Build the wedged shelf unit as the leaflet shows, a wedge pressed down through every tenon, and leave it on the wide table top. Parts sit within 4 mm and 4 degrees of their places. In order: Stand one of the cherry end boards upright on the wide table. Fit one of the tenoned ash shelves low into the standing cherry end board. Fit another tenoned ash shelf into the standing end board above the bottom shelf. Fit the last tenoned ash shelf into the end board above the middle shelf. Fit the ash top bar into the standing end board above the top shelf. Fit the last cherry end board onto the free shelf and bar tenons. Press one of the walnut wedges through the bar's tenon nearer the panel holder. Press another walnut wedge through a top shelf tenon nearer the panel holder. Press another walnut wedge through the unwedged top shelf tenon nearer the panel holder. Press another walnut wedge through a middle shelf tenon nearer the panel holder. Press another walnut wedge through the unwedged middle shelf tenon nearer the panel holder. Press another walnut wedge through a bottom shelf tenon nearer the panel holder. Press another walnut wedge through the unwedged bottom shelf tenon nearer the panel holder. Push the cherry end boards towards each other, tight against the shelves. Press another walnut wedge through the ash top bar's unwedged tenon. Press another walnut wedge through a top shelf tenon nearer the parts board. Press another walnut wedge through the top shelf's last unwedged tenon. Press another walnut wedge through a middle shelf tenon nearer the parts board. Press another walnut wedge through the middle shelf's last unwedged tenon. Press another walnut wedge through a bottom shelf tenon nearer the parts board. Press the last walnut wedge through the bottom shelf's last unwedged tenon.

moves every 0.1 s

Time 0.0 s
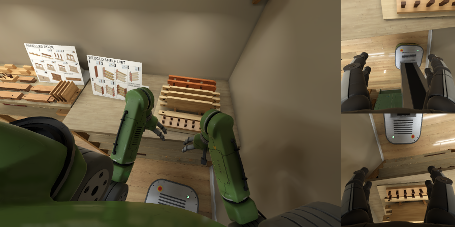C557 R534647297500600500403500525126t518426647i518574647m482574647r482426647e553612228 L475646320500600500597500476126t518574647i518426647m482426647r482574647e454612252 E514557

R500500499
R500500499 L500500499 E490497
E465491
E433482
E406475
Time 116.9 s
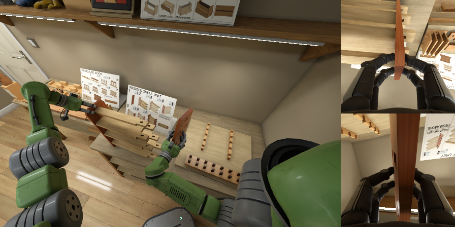C548 R510650346543515589411493544009t518487646i518512646m482513645r482487646e550626256 L386634381532584545408516536009t518513645i518488645m482487646r482512646e408589289 E482548

R456505467506486480500
R462508482504491487500
R467510496502495493500
R472512506
R479511509
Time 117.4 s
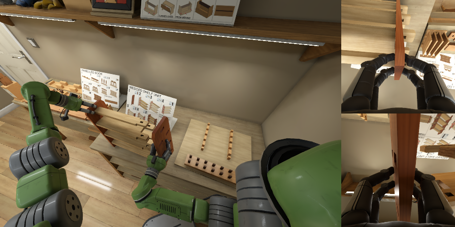C548 R490654338531501595405510530009t518487646i518513646m482513645r482487646e542631259 L386634381532584545408516536009t518513645i518488645m482487646r482512646e408589289 E482548

R486507507
R493504503
R497501501
hold
hold
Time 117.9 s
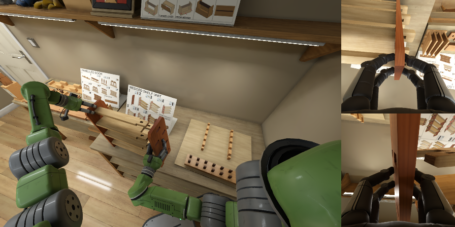C548 R487656340530501595405510530009t518487646i518512646m482513645r482487646e537631261 L386634381532584545408516536009t518513645i518488645m482487646r482512646e408589289 E482548

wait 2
R499500501
R500501501
R500501501
hold
R499500501
hold
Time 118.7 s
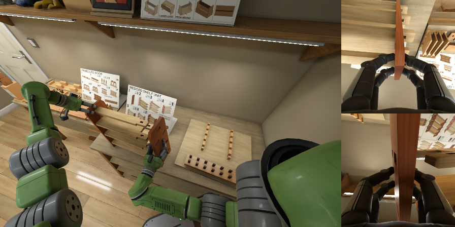C548 R487657340530501595405510530009t518487646i518512646m482513645r482487646e538631261 L386634381532584545408516536009t518513645i518488645m482487646r482512646e408589289 E482548

hold
R496500503499500499500
R493499505499499499500
R489499507499498499500
R487499508499498500500
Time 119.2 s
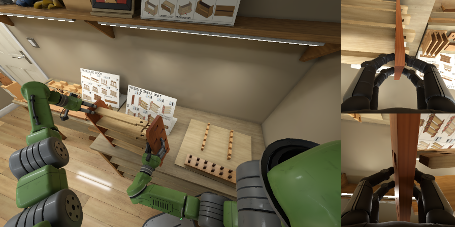C548 R484656342529502596405512528009t518487646i518512646m482513645r482487646e536631261 L386634381532584545408516536009t518513645i518488645m482487646r482512646e408589289 E482548

R488499508499498500500
R490500506
R491500504
R493500504
R493500504
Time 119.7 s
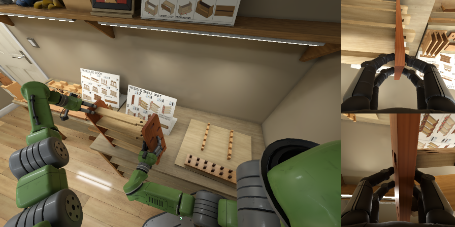C548 R479657345528503596404512527009t518487646i518512646m482513645r482487646e532631263 L386634381532584545408516536009t518513645i518488645m482487646r482512646e408589289 E482548

R493501503
R493501503
R493501503
R493501503
R493501504
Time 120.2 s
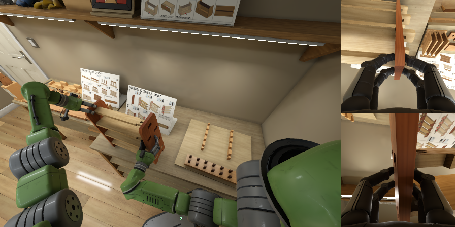C548 R476657346528502596405512527009t518487646i518512646m482513645r482487646e528631264 L386634381532584545408516536009t518513645i518488645m482487646r482512646e408589289 E482548

R494500503
R496500502
hold
R499500501
hold
R499500501
Ri499463477m499464478r499539474
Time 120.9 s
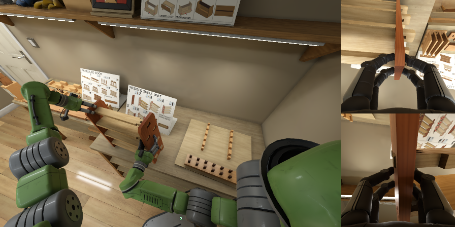C548 R474657347528503596404512527009t518487646i518512646m482513645r482487646e526631264 L386634381532584545408516536009t518513645i518488645m482487646r482512646e408589289 E482548

R500502501 L501511498500499500500
R501503500500500501500 L502508497
R502506499500500502500 L505507497501499501500
R503508498501500503500 L507507496501499502500
R504510497502500503500 L509507495501499503500
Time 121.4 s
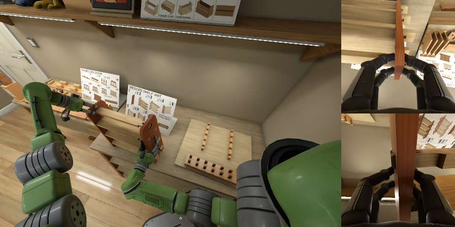C548 R476660346528502596404508527009t518487646i518512646m482513645r482487646e527632264 L389633379529584546407513535009t519513645i518488645m482487646r482512646e411592287 E482548

R505511498502500504500 L510507495501499503500
R504511498501500504500 L510507495502499503500
R503510498501500503500 L509507495502500503500
R502508498501500503500 L508508496501500502500
R502507499501500503500 L506508496501499501500
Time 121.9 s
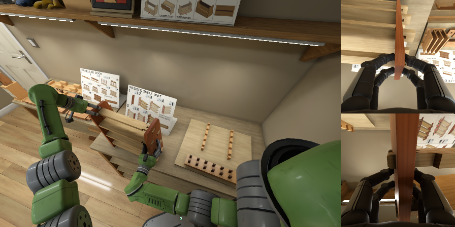C548 R478665345527502596404502527009t518487646i518512646m482513645r482487646e528634264 L394633377524584548407506536009t519513645i518488645m482487646r482512646e416598283 E482548

R501506499 L504508497501499501500
R501504499500500501500 L503508498
R500502499 L503508498500499501500
L504508497500499501500
L507508496501500502500
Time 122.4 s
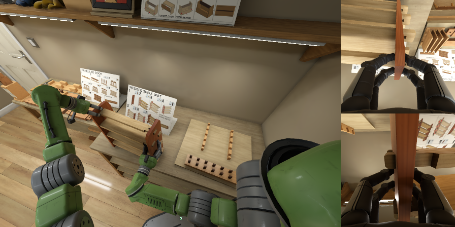C548 R479667345527502596404500527009t518487646i518512646m482512645r482487646e528634263 L396632376521584549407503536009t519513645i518488645m482487646r482512646e419601281 E482548

L508508495501500502500
R500501499500500500500 L509508495501500502500
L509508495
L507508496
L504508498500500500500
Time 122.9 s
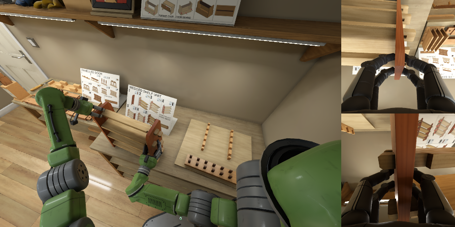C548 R479667344527501596404500527009t518487646i518512646m482512645r482487646e528634263 L399632374519584551407499536009t519513645i518488645m482487646r482512646e422604278 E482548

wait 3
Rt500521489i499471485m499472485r499531482 Lt500479490i500529485m500530484r500470483
Rt500507497i500489496m500490496r500512495 Lt500493497i500511496m500511496r500489496
Rt500499500i500500501m500500501r500499500 Lt500501500i500500501m500500501r500501500
Rt500499500i500501500m500501500r500499500 Lt500501500i500499500m500499500r500501500
Rt500499500i500502500m500502500r500499500 Lt500501500i500499500m500498500r500501500
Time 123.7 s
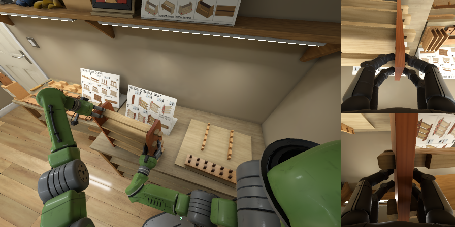C548 R479667344527501596404500527013t518484646i518514647m482514646r482484647e528634263 L400633374519584551407499536013t518516646i518486646m482485647r482515647e423605278 E482548

Rt500499499i500502499m500502499r500499499 L501504499t500501499i500498499m500498499r500501499
Rt500495500i500506500m500506500r500495500 Lt500505500i500494500m500494500r500507500
Rt500492500i500507500m500507500r500492499 Lt500512500i500488500m500488500r500513499
Rt500494500r500494500 Lt500510501i500490501m500486500r500510500
Rt500497500i500504500m500504500 Lt500505501m500487501
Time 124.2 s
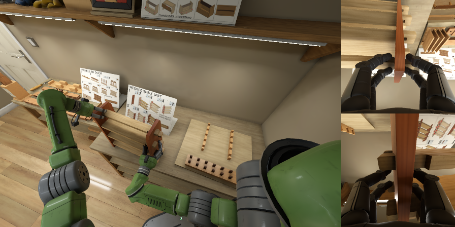C548 R479667344527502596404500527027t518477646i518521646m482521646r482478646e529634263 L400634373519584551407500536033t518526646i518477646m482477646r482524646e423605277 E482548

L501499499m500490501r500503501
R499500495 L500495498r500502501
R496500489 L500489497
R492500480 L499479495m500502500r500499500
R489499472 L499470493500499500500m500505500r500499500
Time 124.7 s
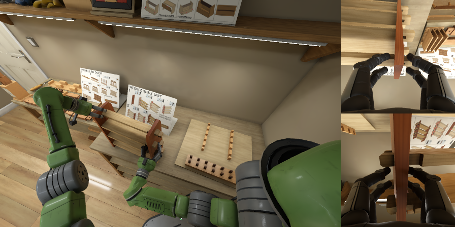C548 R477667339527502596404500527030t518477646i518523646m482523646r482477646e528634262 L400630372519584551407500536035t518526647i518475646m482468647r482527647e423603277 E482548

R488500468 L500468492499498499500m500506500
R490502468498502501500 L504470491496496497500
R500511470494506501500e489497496 L513478489490489491500
R512521472489510501500 L522486487484483485500
R527534472482515502500 L529492485480479480500
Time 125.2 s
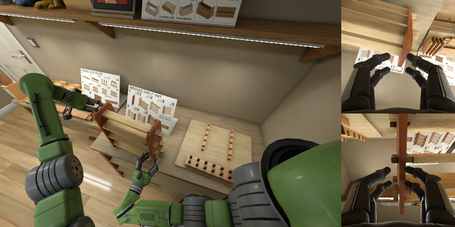C548 R474672325532507594405501532030t518477646i518523646m482523646r482477646e524635260 L403619368521587545403512523035t518526647i518475646m482474647r482526647e424593278 E482548

R537543471477520504500 L534496484477476477500
R538546469474522505500e500501501 L536496484476474476500e503482506
R535547465472523507500 L535497483475474476500
R529547460471523510500 L534498483475475476500e501495503
R522545458470524512500 L535498482475475476500
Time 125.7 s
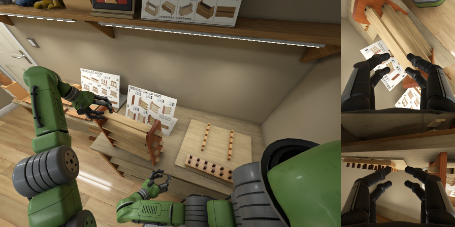C548 R493699304560552560424516562030t518477646i518523646m482523646r482477646e526635260 L422616358547586520423550461035t518526647i518475646m482474647r482526647e425584279 E482548

R514541457468524515500 L534498482476474476500e502506496
R505537457468524518500 L535499482475474476500e503514492
R495529462469523521500e513498505 L535499482475475476500e504519488
R486521468470522524500e514497505 L536498482476475475500e507522483
R478512478472522528500e508499503 L535499482476474475500e509530478
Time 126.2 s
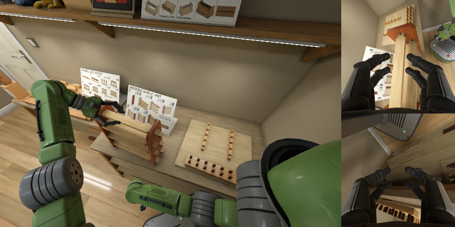C548 R493717282548588495444534575030t518477646i518523646m482523646r482477646e532633262 L441614349573567514477544413035t518526647i518475646m482474647r482526647e428590272 E482548

R472503488474521530500e509497503 L535500481476474475500e512537474
R469491501478520533500e507495502 L534499481477476476500e514540472
R470482513481519535500 L531499482478478478500
R474471525484519536500 L524499486484483483500
R480463534487518536500 L516499491490489489500
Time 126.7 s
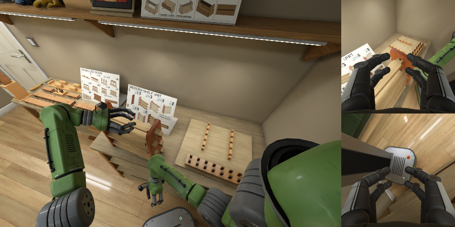C548 R477712282490588454450536579030t518477646i518523646m482523646r482477646e539630263 L456612341586545526525508404035t518526647i518475646m482474647r482526647e436605257 E482548

R489456540491517536500 L508500496495495495500
R497452543494516535500 L503500499
R506449543497514533500
R514448541499513530500
R521449536501512528500
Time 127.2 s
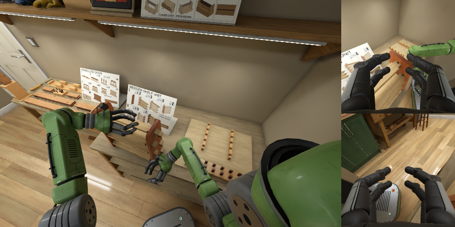C548 R474683306424550458459514590030t518477646i518523646m482523646r482477646e543628262 L459612340587541529532500405035t518526647i518475646m482474647r482526647e437606254 E482548

R524453530502510525500
R520464521502507519500
R514477513501504512500
R507489506500502506500
R502496501
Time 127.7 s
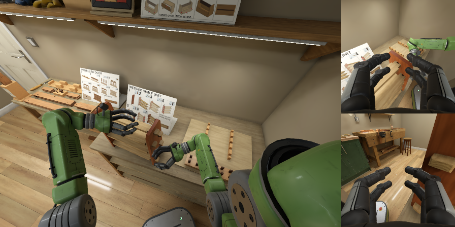C548 R482665318408526470469500595030t518477646i518523646m482523646r482477646e543627263 L459612340587541529532500405035t518526647i518475646m482474647r482526647e437606254 E482548

hold
hold
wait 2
R501500498 L501500499
R501499498 L502501499
R501499498
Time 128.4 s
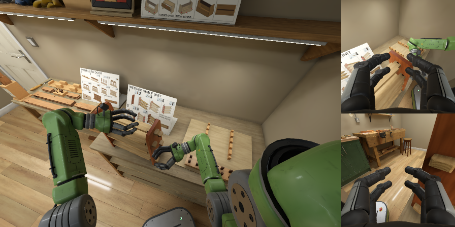C548 R482665317408526470469500595030t518477646i518523646m482523646r482477646e544627262 L459612340587541529532500405035t518526647i518475646m482474647r482526647e437606254 E482548

hold
L500499499
hold
Lt500515500i500487501m500509501r500491501
Lt500526501i500484502
Lt500522501i500484501m500509500r500490500
Lt500522499i500483500m500508499r500492499
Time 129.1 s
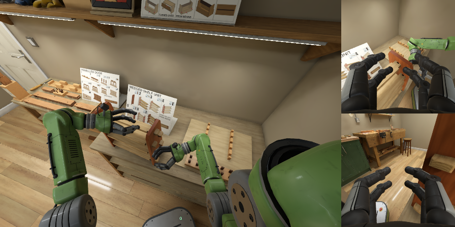C548 R482665317408526470469500595030t518477646i518523646m482523646r482477646e544627262 L459613340587541529532500405070t518547648i518461648m482482648r482518648e437606254 E482548

Lt500524495i500483499
Lt500521495i500483498
Lt500516496i500483498
Lt500510498i500483497
Lt500508499i500483496
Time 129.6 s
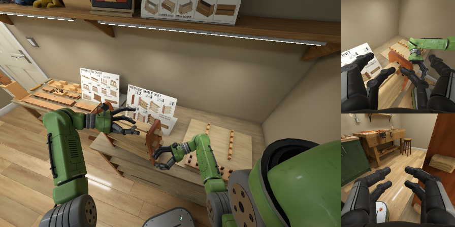C548 R482665317408526470469500595030t518477646i518523646m482523646r482477646e544627262 L459613340587541529532500405122t518575643i518437646m482487647r482513647e437606254 E482548

Lt500507498i500484494
Lt500508498i500486495
Lt500508497i500490496
Lt500508497i500493498
Lt500508496i500494498
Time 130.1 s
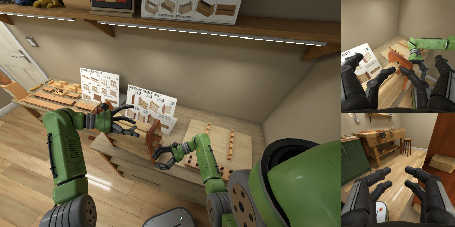C548 R482665317408526470469500595030t518477646i518523646m482523646r482477646e544627262 L459613340587541529532500405126t518587639i518418640m482487647r482513647e437606254 E482548

Re500505499 Lt500508496e500499501
Lt500508495i500495498
Lt500508495i500495498
Lt500508494i500495498
Li500495498
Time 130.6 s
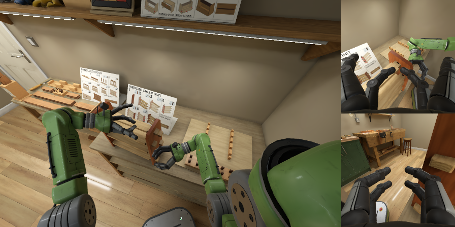C548 R482664317408526470469500595030t518477646i518523646m482523646r482477646e544627262 L459612340587541529532500405126t518600631i518410637m482487647r482513647e437605254 E482548

Lt500502498i500495498
Li500495497
Li500495496
Li500494496 B500500499
B498498493
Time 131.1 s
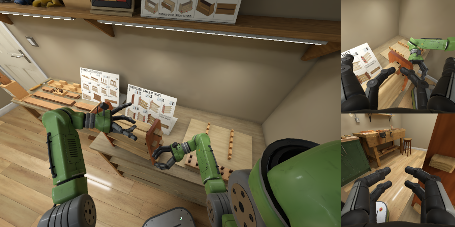C548 R482664317408526470469500595030t518477646i518523646m482523646r482477646e544627262 L459612340587541529532500405126t518602629i518403633m482487647r482513647e437606254 E482548

B496496482
B493494469
L503499498500500500500 B491493457
Lt500499500i500499499 B489491447
L503499499 B487489439
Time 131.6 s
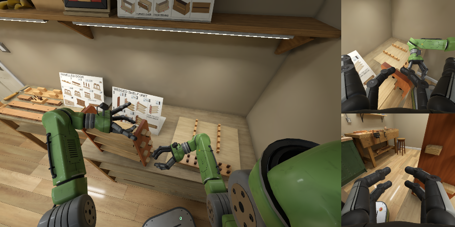C548 R483664317408526470469500595030t518477646i518523646m482523646r482477646e544627261 L459612340587540529532500405126t518602630i518399630m482487647r482513647e438606254 E482548

L502499499t500499501i500500499 B485488432
Lt500499501i500501500 B484488426
B483487424
Lt500500499 B483487423
Lt500501500 B483487424
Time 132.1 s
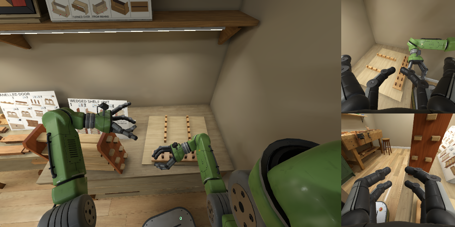C548 R482664317408526470469500595030t518477646i518523646m482523646r482477646e544627261 L459612340587540529532500405126t518600631i518399630m482487647r482513647e437605254 E482548

Lt500501500 B484488427
Lt500498502 B485488433
Lt500499500 B487489440
B489491449
Lt500501499 B492493459
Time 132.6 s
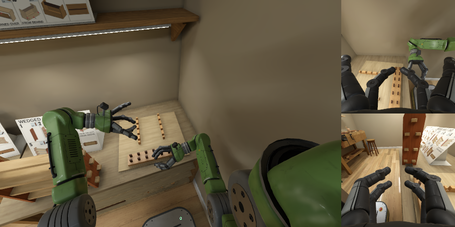C548 R482664317408525470469500595030t518477646i518523646m482523646r482477646e543627262 L459612340587541529532500405126t518600631i518399630m482487647r482513647e436606254 E482548

B494495471
B497497484
Lt500501499
hold
hold
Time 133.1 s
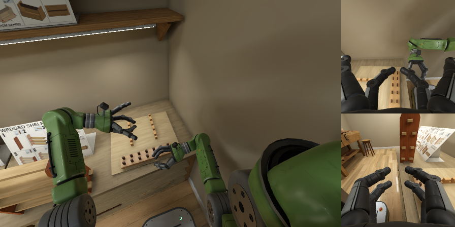C548 R482664317408526470469500595030t518477646i518523646m482523646r482477646e543627262 L459612340587540529532500405126t518601630i518399630m482487647r482513647e437606254 E482548

hold
hold
hold
hold
hold
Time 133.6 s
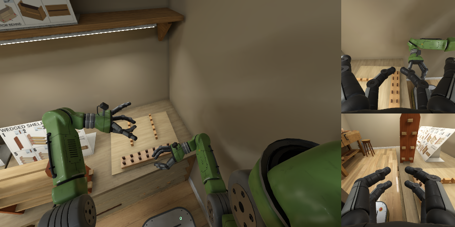C548 R482664317408526470469500595030t518477646i518523646m482523646r482477646e543627262 L459612340587540529532500405126t518602629i518399630m482487647r482513647e437606254 E482548

hold
L500509499
L500520498
L500536498
L500550498
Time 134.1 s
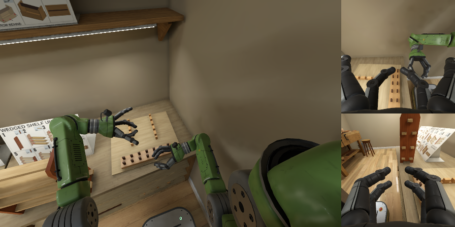C548 R482664317408526470469500595030t518477646i518523646m482523646r482477646e544627262 L459624340587540529532500405126t518602629i518399630m482487647r482513647e438609253 E482548

L500560498
L499563498
L499565499
L499565499500500501500
L500564498
